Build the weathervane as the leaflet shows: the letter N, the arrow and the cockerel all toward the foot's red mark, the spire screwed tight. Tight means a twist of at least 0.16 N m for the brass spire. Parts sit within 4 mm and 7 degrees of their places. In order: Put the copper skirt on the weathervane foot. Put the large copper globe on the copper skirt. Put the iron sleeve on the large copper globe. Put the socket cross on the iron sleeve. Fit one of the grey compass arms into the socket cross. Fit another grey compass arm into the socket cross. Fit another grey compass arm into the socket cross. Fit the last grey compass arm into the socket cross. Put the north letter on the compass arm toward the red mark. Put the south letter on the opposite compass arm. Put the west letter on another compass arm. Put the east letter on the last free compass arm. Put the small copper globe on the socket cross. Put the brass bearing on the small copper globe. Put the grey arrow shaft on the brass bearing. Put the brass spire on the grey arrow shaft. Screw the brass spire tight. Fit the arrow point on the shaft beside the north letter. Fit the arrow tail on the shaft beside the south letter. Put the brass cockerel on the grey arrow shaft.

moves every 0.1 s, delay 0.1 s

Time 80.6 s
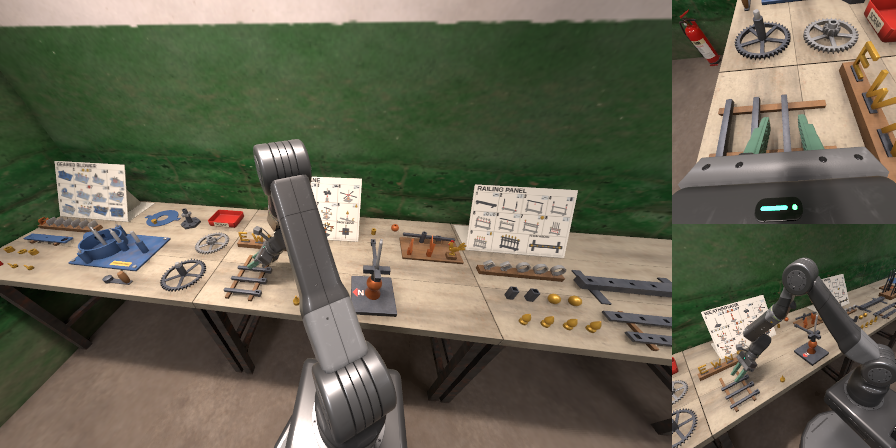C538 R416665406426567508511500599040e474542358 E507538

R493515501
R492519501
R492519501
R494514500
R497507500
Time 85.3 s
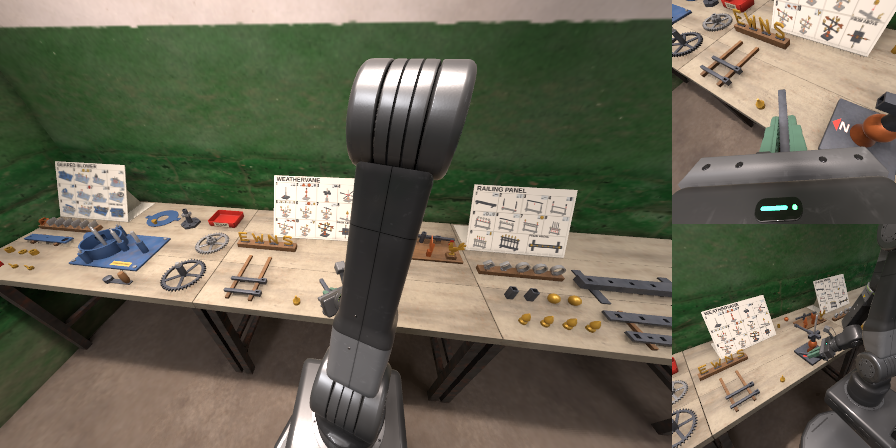C538 R495642355463566565587500550012e519509309 E507538

hold
R500500500
hold
hold
hold
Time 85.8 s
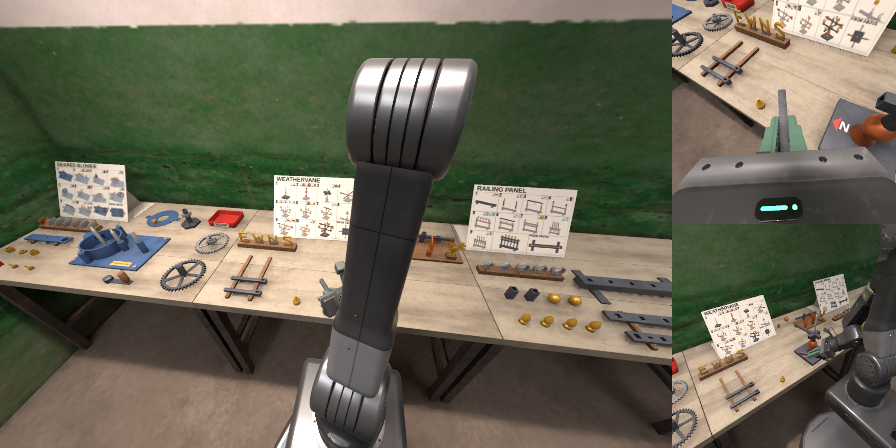C538 R495642355463566565587500550012e519508309 E507538

hold
R499500500
hold
hold
R500500500
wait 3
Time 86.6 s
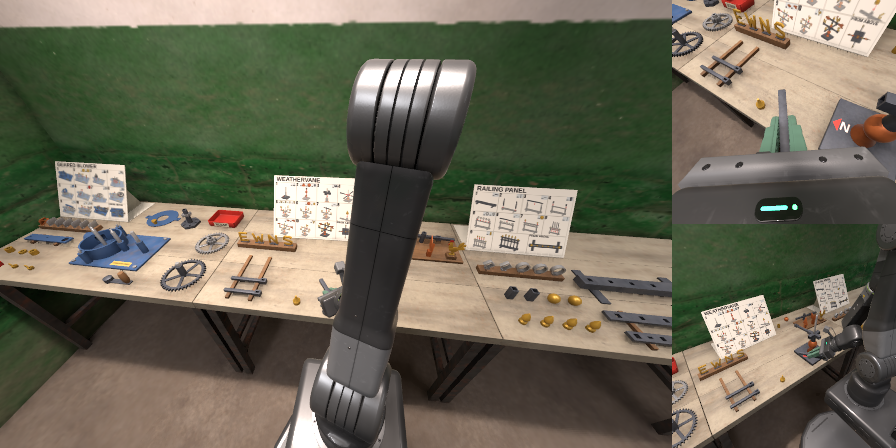C538 R495642355463566565587500550012e519509310 E507538

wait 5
R503500499500501500500
hold
hold
R500499500
hold
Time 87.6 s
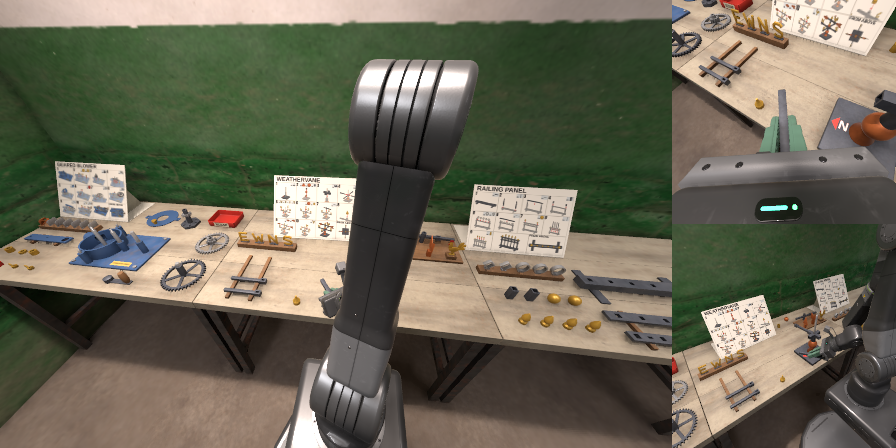C538 R496642355464566565587500549012e519509310 E507538

hold
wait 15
B500504500
B500516500
B500532500
B500544501
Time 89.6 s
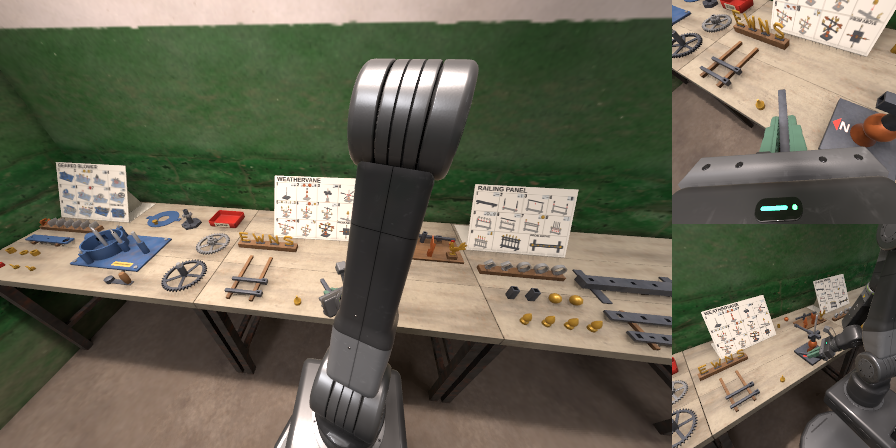C538 R495642355463566565587500549012e517509310 E507538

B500549501
B501547500
B501538500
B500523500
hold
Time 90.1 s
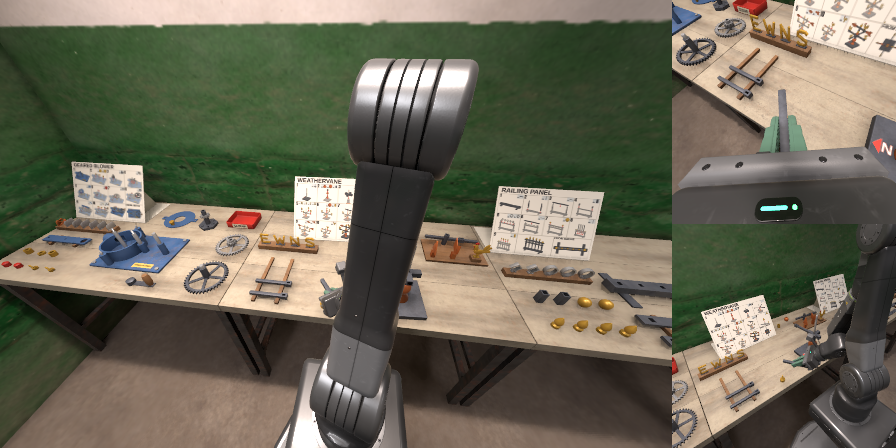C538 R496642355464567565587500549012e520509309 E507538

hold
hold
hold
hold
hold
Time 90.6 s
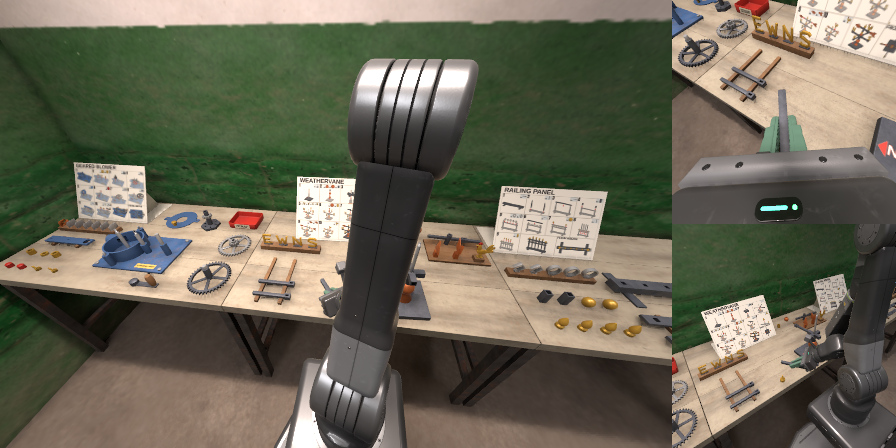C538 R496642355463566565587500549012e519509309 E507538

hold
R507499499
R515499497
R529498496500502500500
R542498495499506500500
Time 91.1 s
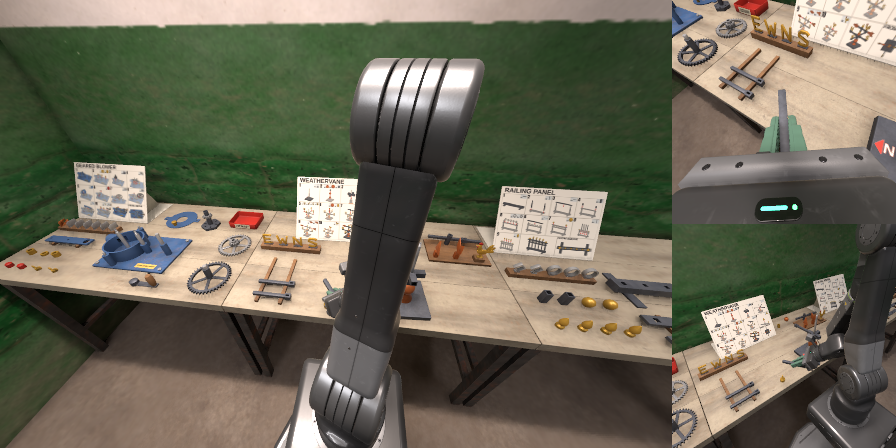C538 R499642354463566565587500549012e520508308 E507538

R553499493499511499500
R560500492498516498500
R564500492498519499500
R564500492498519499500
R560501492498518499500
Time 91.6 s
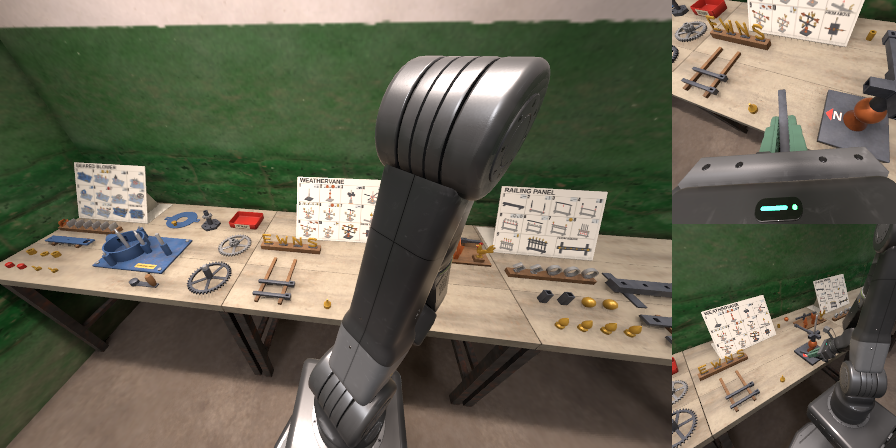C538 R528641351479568570596500529012e527508301 E507538

R556500492498517499500
R548500493498514499500
R539500495498512499500
R529500496499509499500
R520499497499506500500
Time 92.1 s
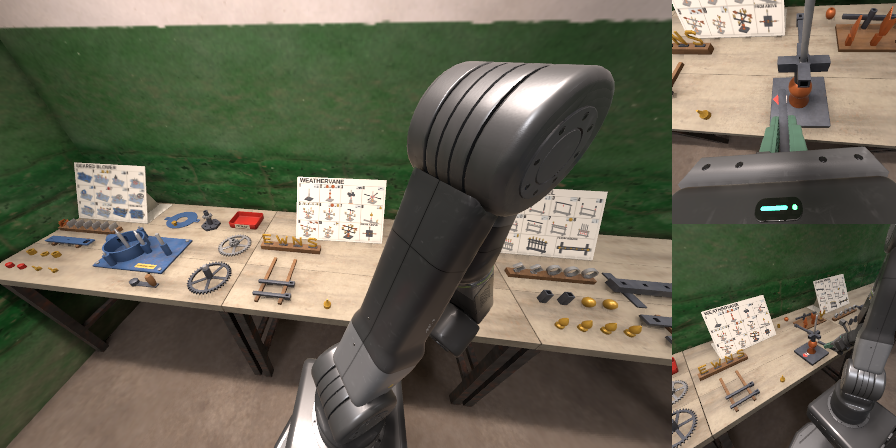C538 R556642347499570571600500501012e533509297 E507538

R511499499499504500500
R504499500
hold
R500499500
hold
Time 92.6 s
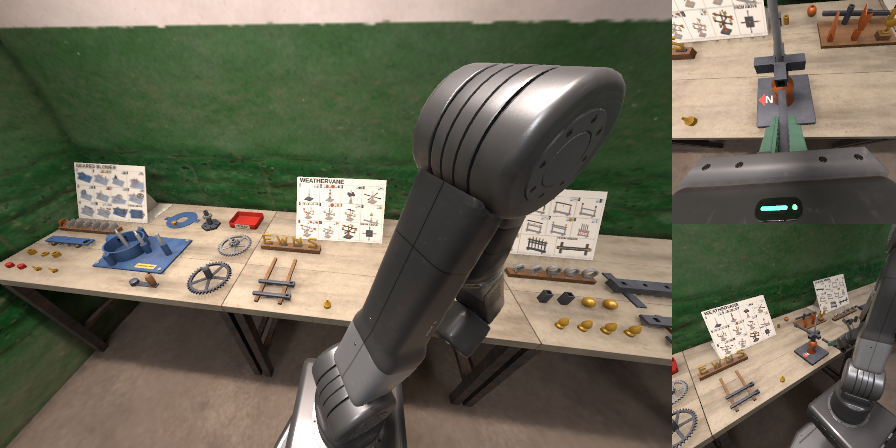C538 R562641346504571570600500494012e534509297 E507538

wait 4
R499500500
hold
R499500502
R499500503
R499499504501500500500
R499499505
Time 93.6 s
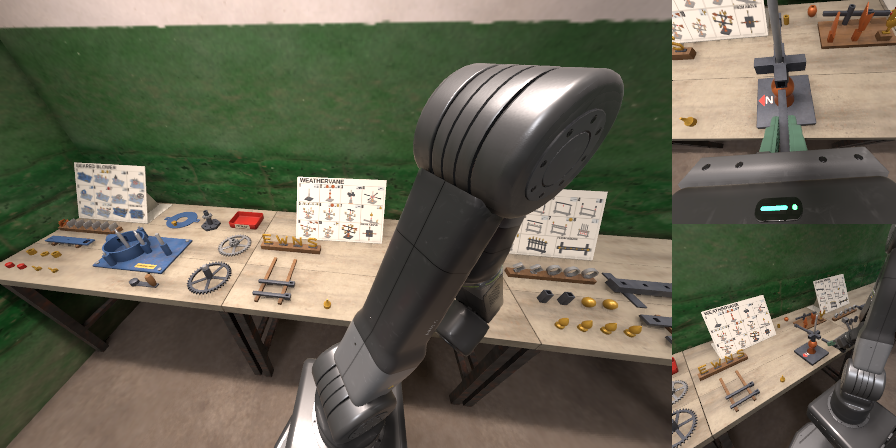C538 R562642347504571570600500494012e534509297 E507538

R499500506
R500500506
R500500505
R500500505
R500500505
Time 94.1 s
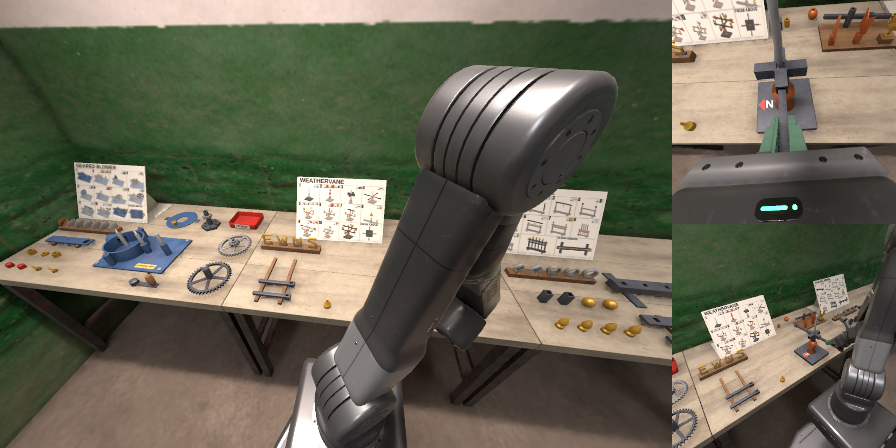C538 R562642350504570571600500495012e535510299 E507538

R500500506
R499500506501500500500
R499501505
R500501505501500500500
R500501505501500499500
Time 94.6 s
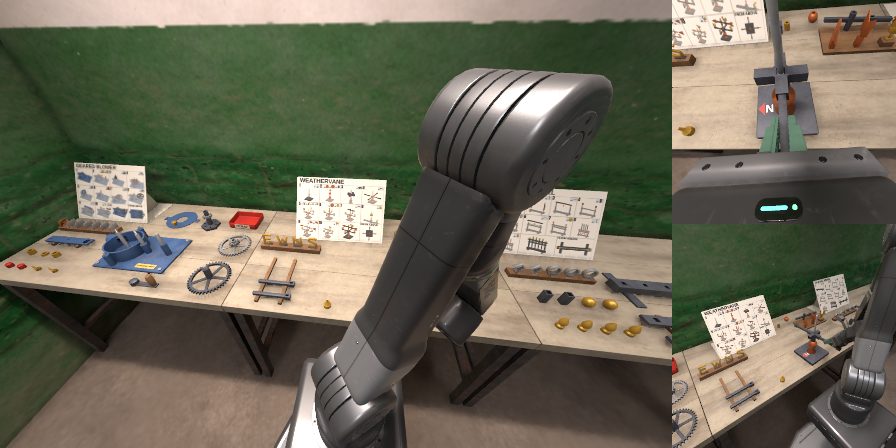C538 R562642353504569572600500494012e537510300 E507538

R499501505
R499501505501500500500
R500501506
R500501506501500500500
R499501505
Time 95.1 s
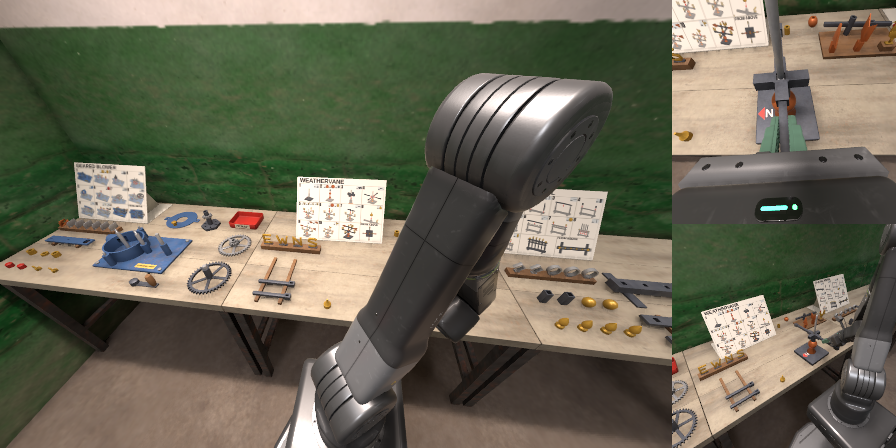C538 R562643356504568573600500494012e539511302 E507538

R499501504501500500500
R499501503
R500500502
hold
hold
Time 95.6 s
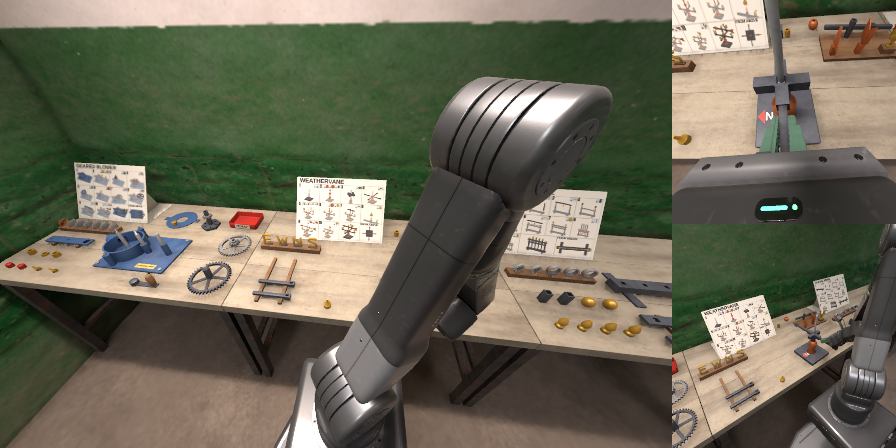C538 R562643358504567574600500494012e541512304 E507538

R499500500
hold
hold
hold
R499500501500500500518
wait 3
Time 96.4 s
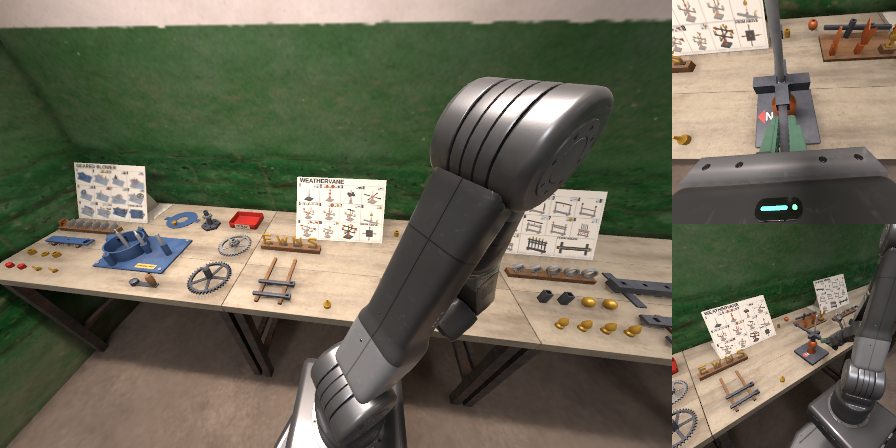C538 R562643358505567575600500494012e541512303 E507538

hold
hold
hold
hold
R500497498
R500494495
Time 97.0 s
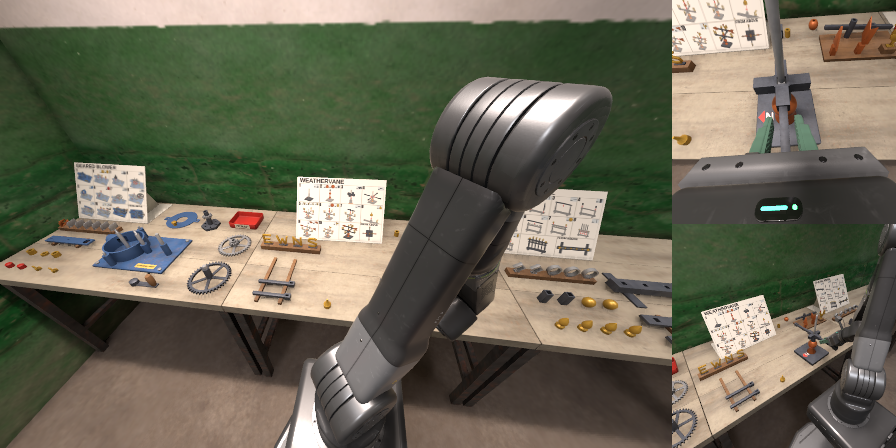C538 R562643358504567574600500494030e541512303 E507538

R498489488
R495486484500499500510
R487487486500496499500
R477492494499493499500
R463500505499488500500
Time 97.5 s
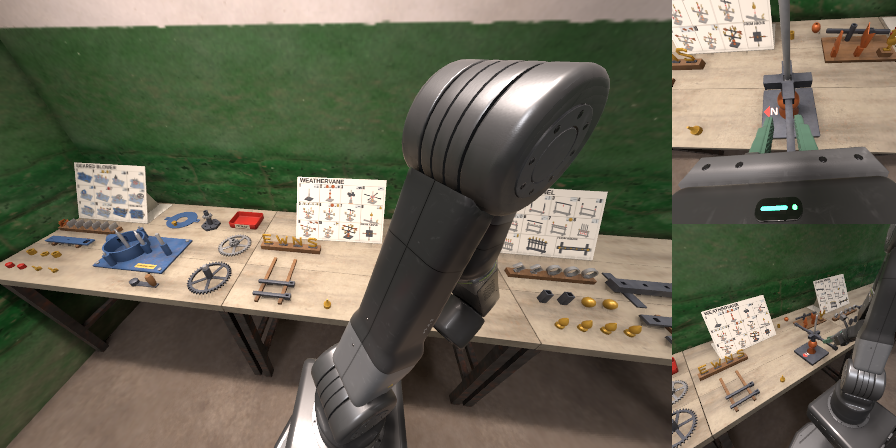C538 R559637352502567575600499498030e532509297 E507538

R452508514499483500500
R447512519498481500500
R445513520498480500500
R444513520499480500500
R444514519499480500500
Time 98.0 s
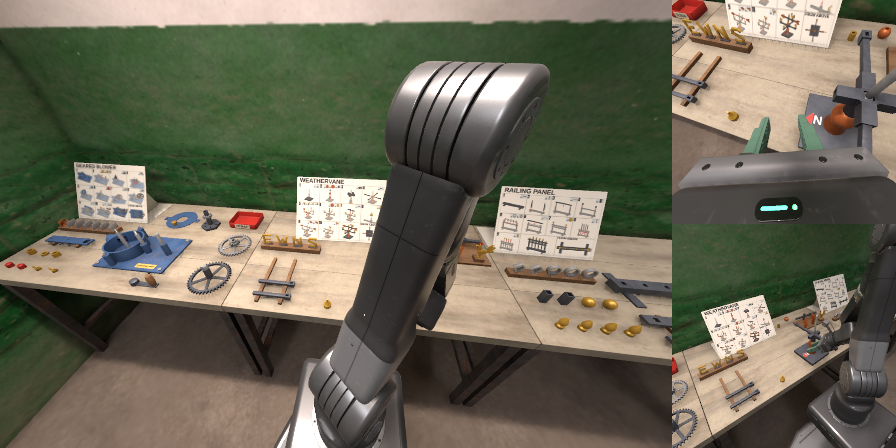C538 R532642360479569569595499530040e529509304 E507538

R444514518499480500500
R445513518499480500500
R445513519499480500500
R445513519499481500500
R446513518499481500500
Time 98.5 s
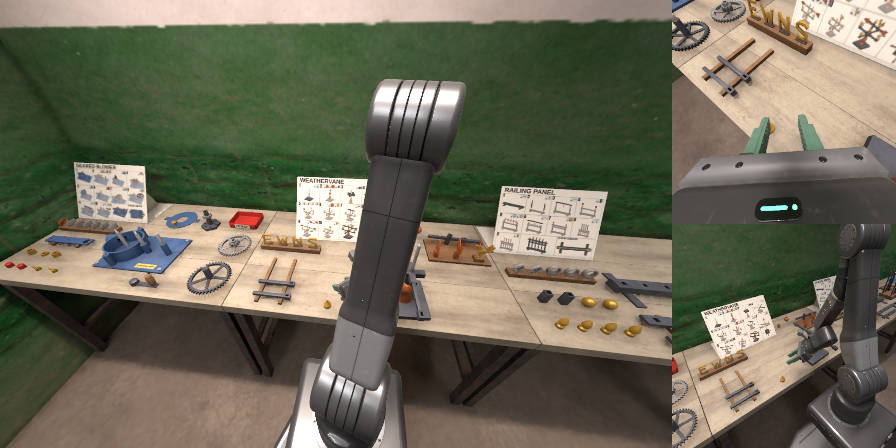C538 R505649369458571557580499560040e525514324 E507538

R446513517499480499500
R446513517500480499500
R446513518500480499500
R447513517499480499500
R447512517499481499500
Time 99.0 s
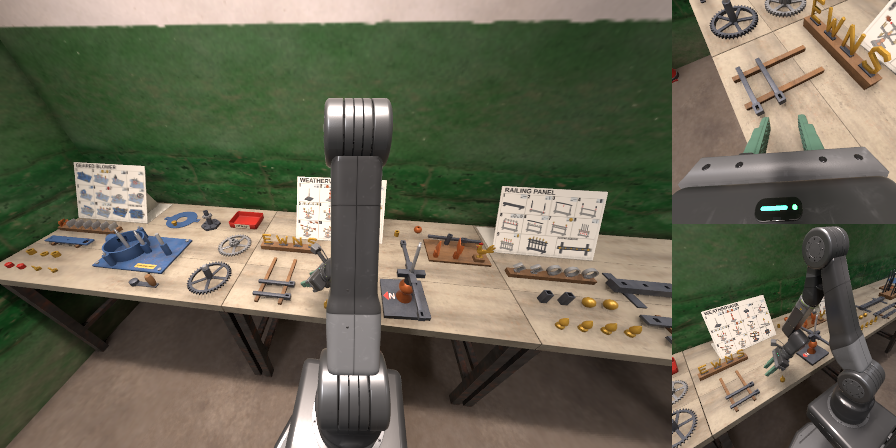C538 R472657379441573534549499587040e509521340 E507538

R450512516500482500500
R455511514500483500500
R462509512500486499500
R469507510500488499500
R478505507500491500500
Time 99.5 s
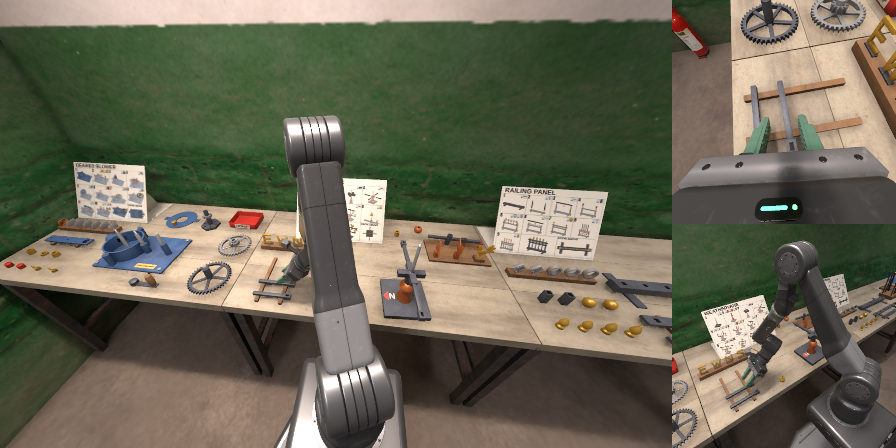C538 R448663387434574514520500598040e491529350 E507538

R485503504500495500500
R492501502500497500500
R496500500
hold
hold
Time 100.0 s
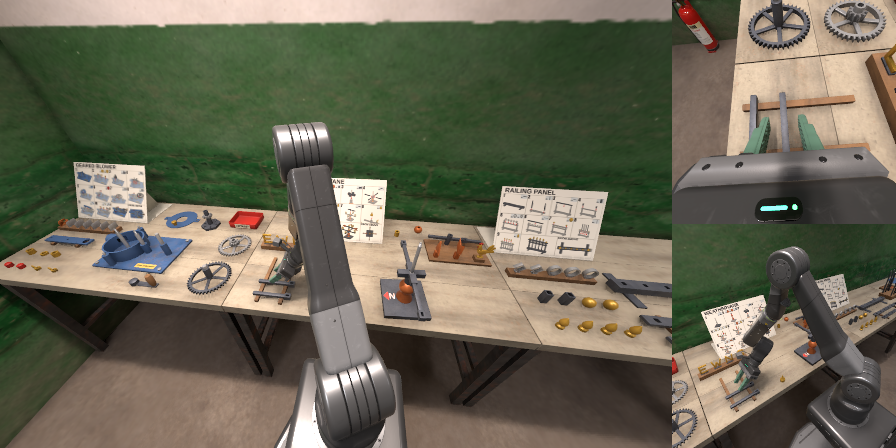C538 R441665389434574508512500599040e486532353 E507538

hold
hold
hold
R502498499
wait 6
R499502499
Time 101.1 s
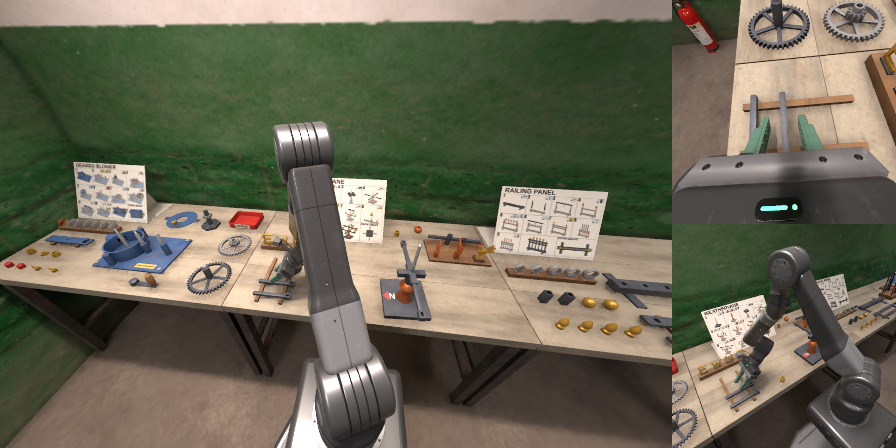C538 R442665389434574508512500599040e486532352 E507538

R498505499
R496510499
R495515499
R493519500
R493519500
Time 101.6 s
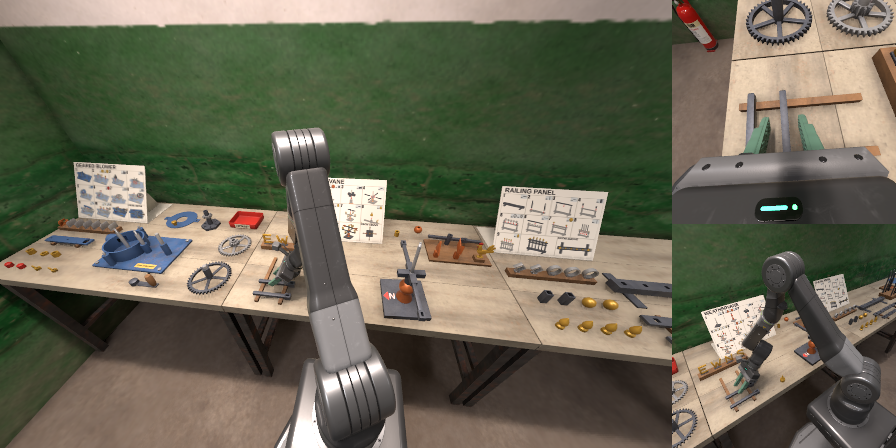C538 R440671389434574508512500599040e484536356 E507538

R495513499
R498507499
R499502499
hold
hold
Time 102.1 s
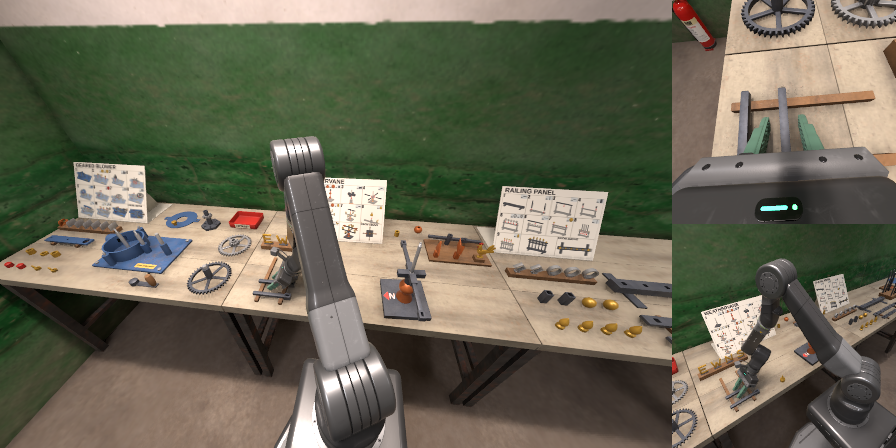C538 R437676389434574508512500599040e481541360 E507538

R501499499500499500460
hold
hold
hold
hold
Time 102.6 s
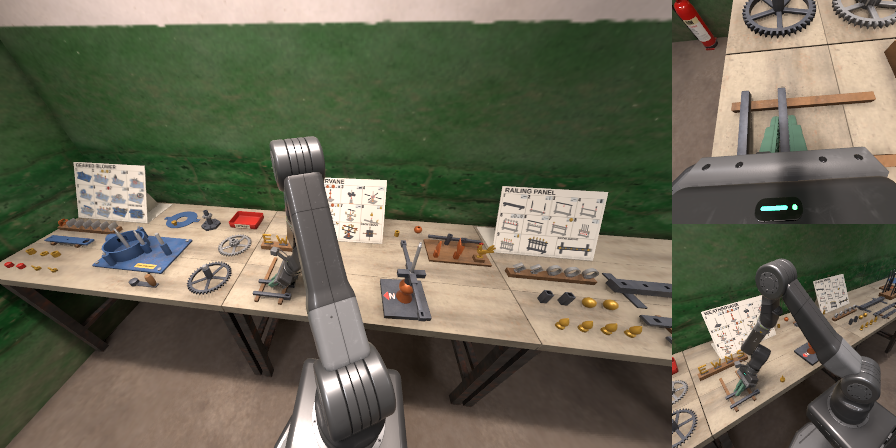C538 R438676389434574508512500599012e481541360 E507538

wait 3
R501497499
R501493499
R500486500
R500480499
R501470499
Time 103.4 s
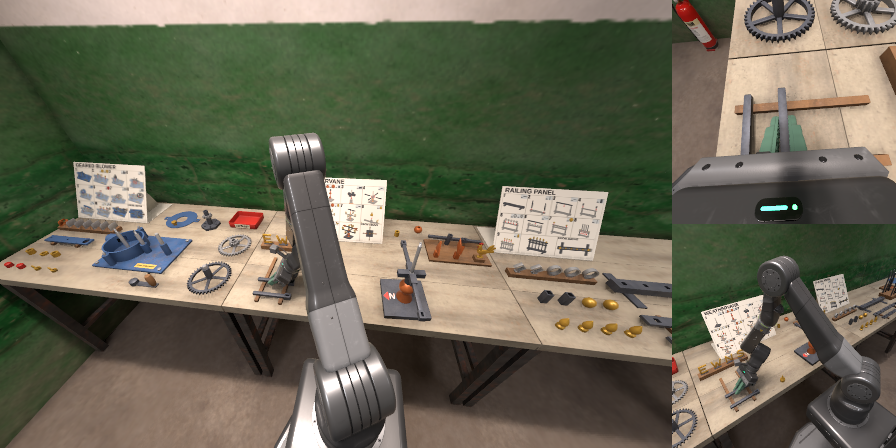C538 R437672389434574508512500599012e482539358 E507538

R501459499
R501448499
R501442499
R500440499
R500439499
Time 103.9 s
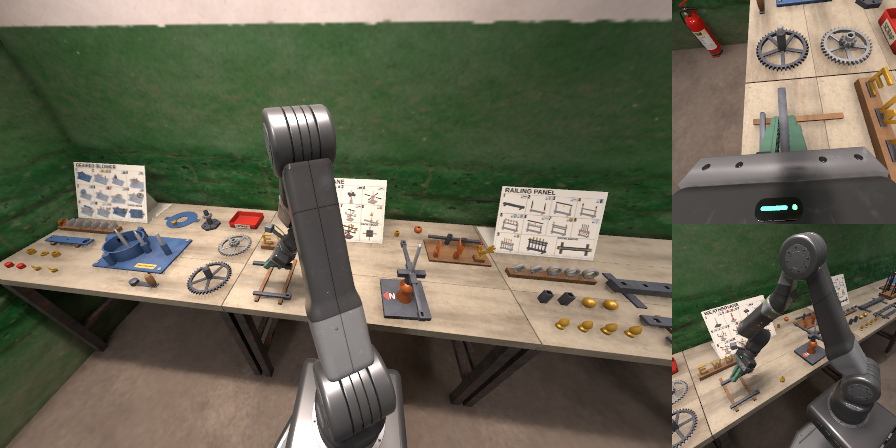C538 R438646389434574508512500599012e487523340 E507538

R500439499501499500500
R501439499
R503442499
R507446499
R515454497
